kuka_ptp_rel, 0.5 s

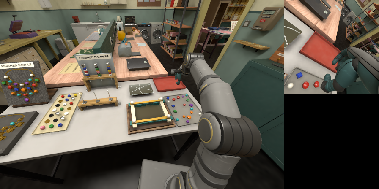R joints 4 13 5 75 0 54 -1, 581 18 167, 0 0 -100, 100 4 0, 18, tips 14 18 91, 14 60 91, 5 37 62. Torso joints 407. Base. Head 8 42. Camera 39 169 528, 73 10 -68, 14 -99 0

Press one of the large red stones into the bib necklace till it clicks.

PTP_REL {A1 0.06, A2 0.05, A3 -0.01, A4 -0.05, A5 0.08, A6 0.01, A7 -0.09}
GRIP(18.4)
SET_base({forward -2.4, left -18.4, turn_left -1.45})
